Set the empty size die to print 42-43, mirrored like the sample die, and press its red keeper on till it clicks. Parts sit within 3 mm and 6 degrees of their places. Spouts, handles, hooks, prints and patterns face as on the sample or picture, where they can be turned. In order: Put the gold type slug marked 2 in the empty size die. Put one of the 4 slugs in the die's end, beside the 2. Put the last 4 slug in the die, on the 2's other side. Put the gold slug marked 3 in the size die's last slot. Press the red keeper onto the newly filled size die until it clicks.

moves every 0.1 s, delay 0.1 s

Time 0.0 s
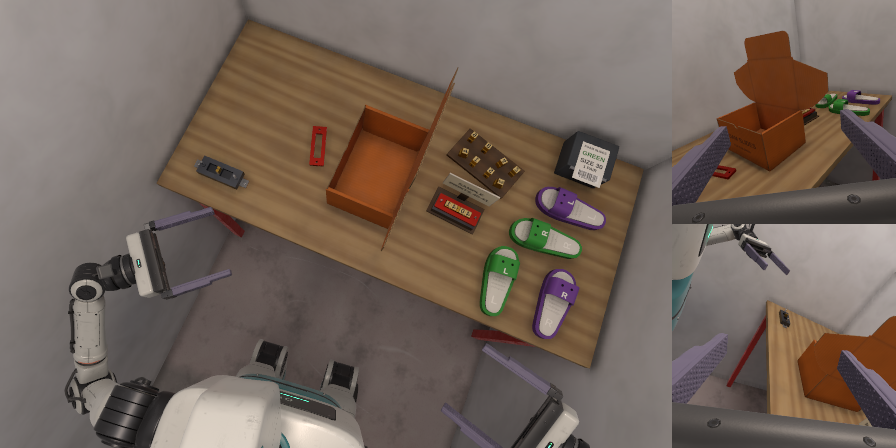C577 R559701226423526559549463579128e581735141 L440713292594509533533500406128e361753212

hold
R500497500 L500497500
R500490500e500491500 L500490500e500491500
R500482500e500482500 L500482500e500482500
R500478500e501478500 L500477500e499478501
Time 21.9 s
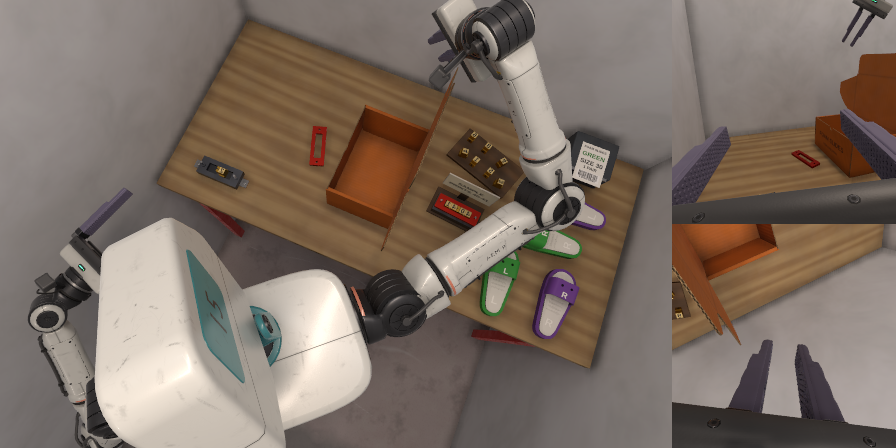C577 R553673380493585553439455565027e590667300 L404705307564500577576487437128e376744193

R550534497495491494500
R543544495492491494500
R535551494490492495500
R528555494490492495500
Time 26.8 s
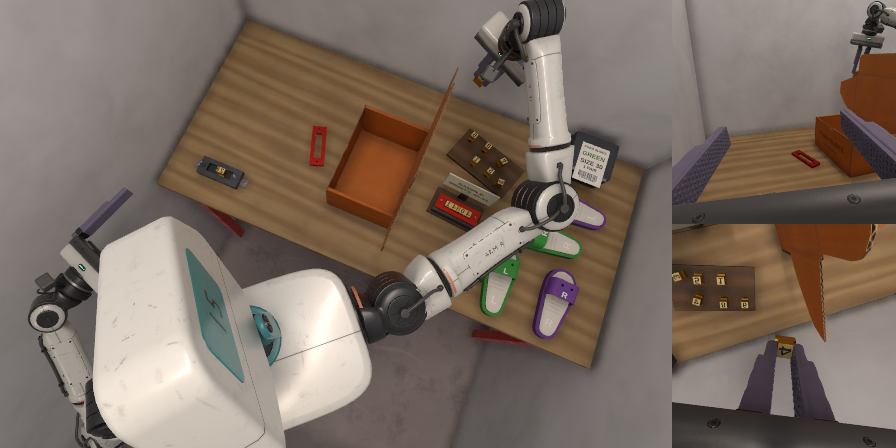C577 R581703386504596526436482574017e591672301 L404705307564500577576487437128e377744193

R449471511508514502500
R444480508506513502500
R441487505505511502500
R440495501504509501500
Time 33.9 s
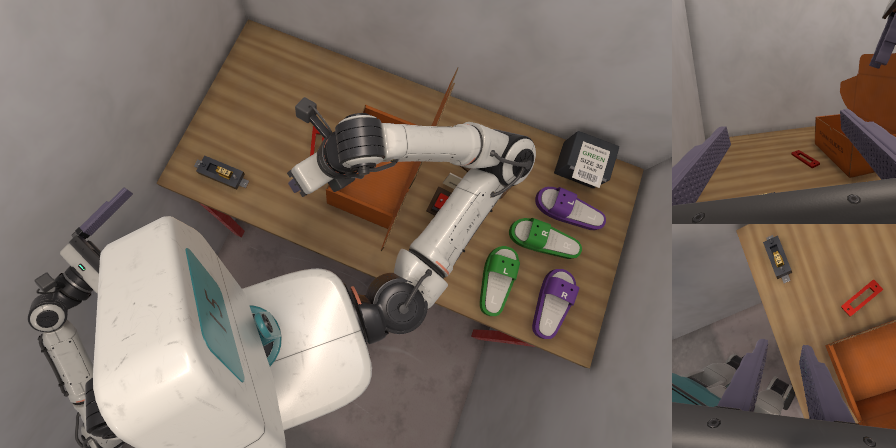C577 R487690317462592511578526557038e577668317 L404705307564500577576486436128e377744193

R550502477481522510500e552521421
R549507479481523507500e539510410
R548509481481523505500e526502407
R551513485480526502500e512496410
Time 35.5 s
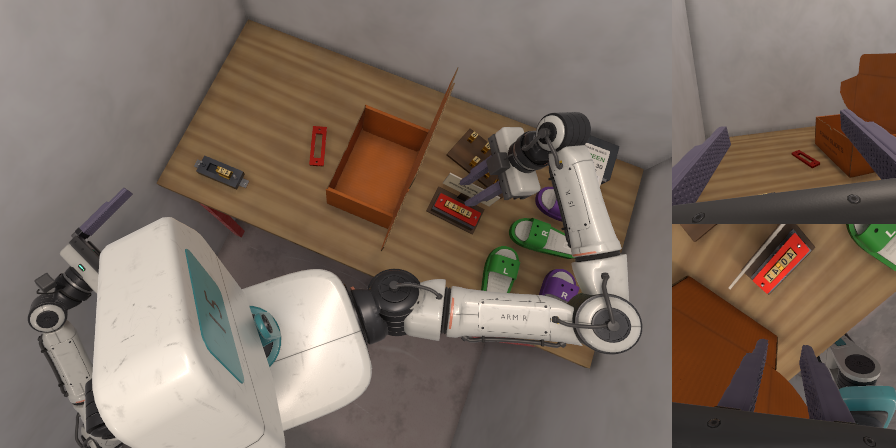C577 R575719322475596491508493401038e601660254 L404705307564500577576487437128e377744193

R545534543491534482500
R545537543492533481500
R544539542493533481500
R543542541494531481500
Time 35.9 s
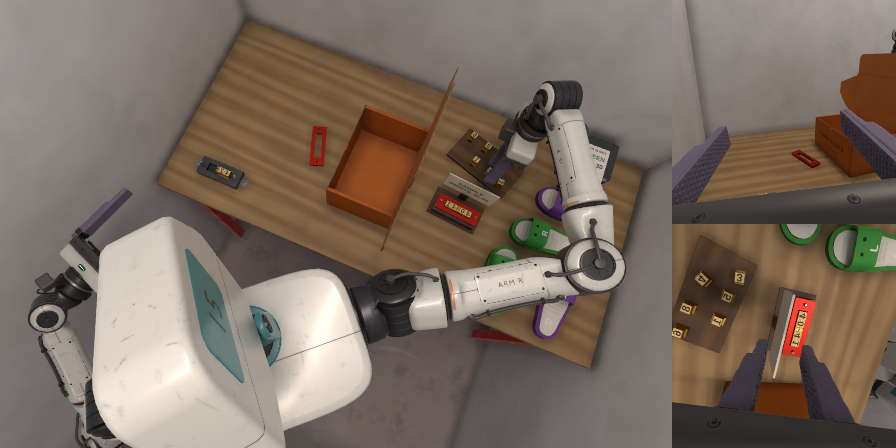C577 R595733340494599484455483412038e601666275 L404705307564500577576487437128e377744193

R540543539495529482500e479559557
R533541533495525484500e471546552
R526536528496519486500e466531548
R518529521498513488500e470519538
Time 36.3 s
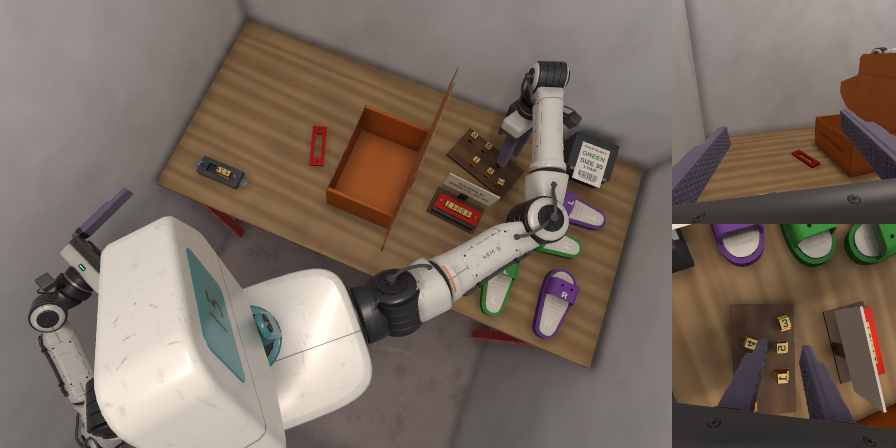C577 R613751355508596474419491442038e592688299 L404705307564501577576486437128e377744193

R510525513499507492500e478512524
R505518508500503495500e487507513
Re495503505
hold
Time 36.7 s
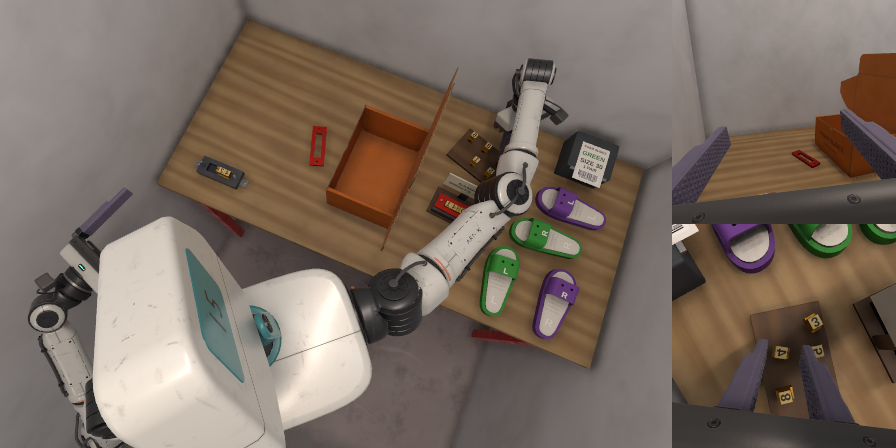C577 R618761361515594469411499454038e582694311 L404705307564500577576487437128e377744193

hold
hold
hold
R500506499500500500485
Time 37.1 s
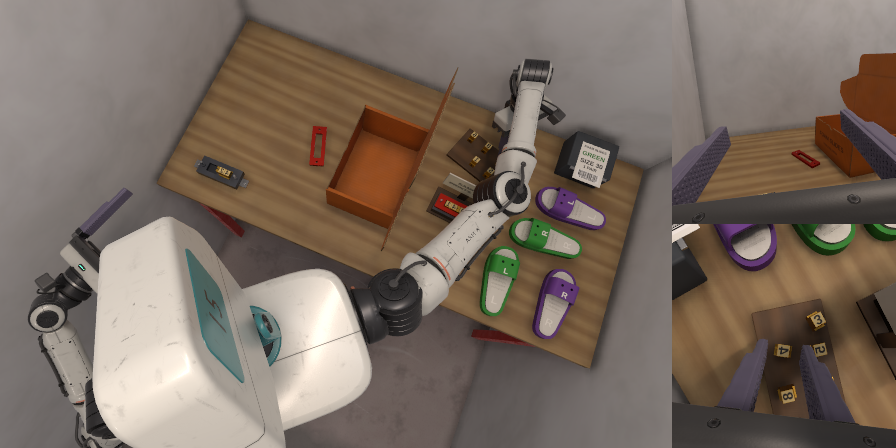C577 R618761361516594470411500454038e582694311 L404705307564500577576487437128e377744193

R501512498
R501517498
R501519498
R501516498
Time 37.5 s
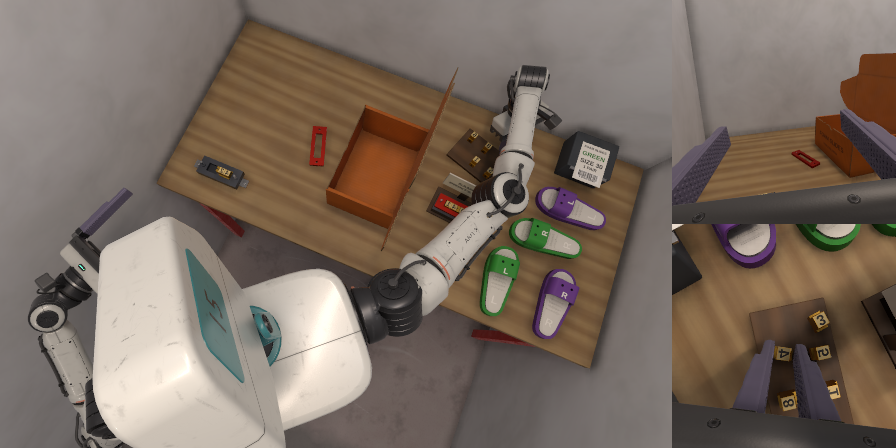C577 R619767360516594469411500454023e581695311 L404705307564500577576487437128e377744193

R501512498
R501507499
R500503499
R500501500
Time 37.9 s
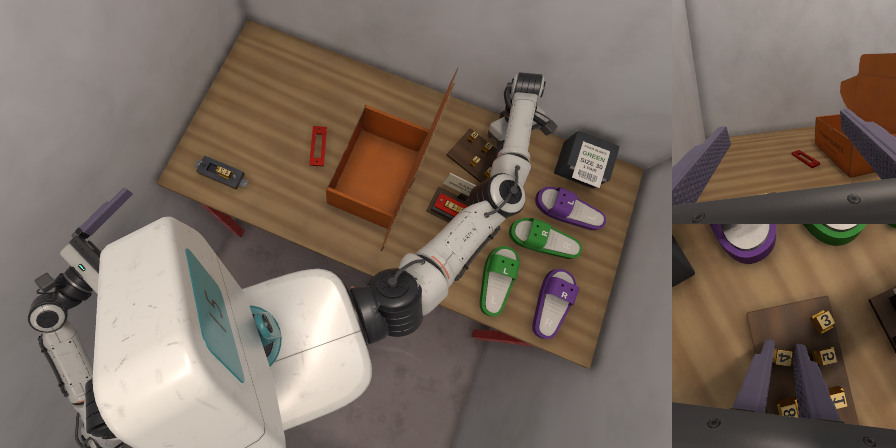C577 R619772360516594470411500454023e581697311 L404705307564500577576487437128e377744193

hold
hold
R500500500500501500477
hold
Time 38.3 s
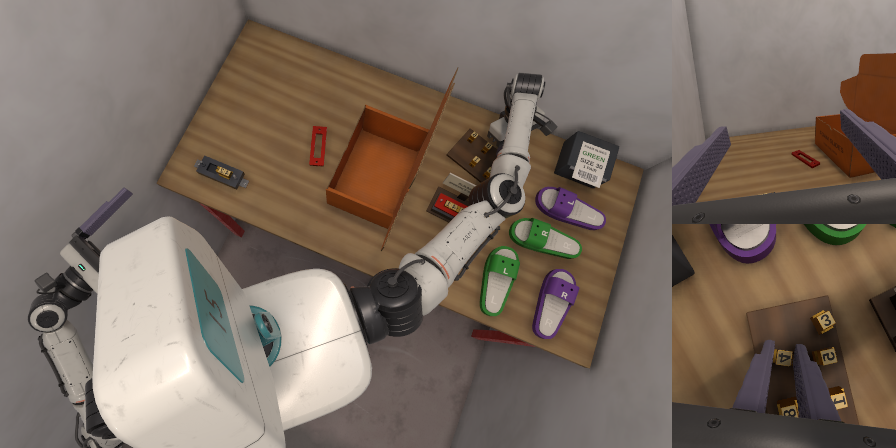C577 R619772360516594470411500454023e581698311 L404705307564500577576487437128e377744193

hold
hold
hold
hold
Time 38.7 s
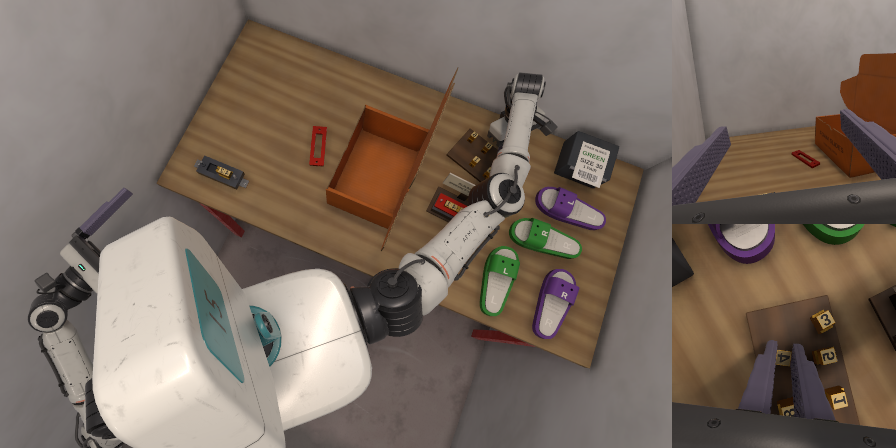C577 R619772360516594469411500455017e581698311 L404705307564500577576487437128e377744193

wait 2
R499492501
R499482503500499500500
R499473506501497500500
R499467511503492500500
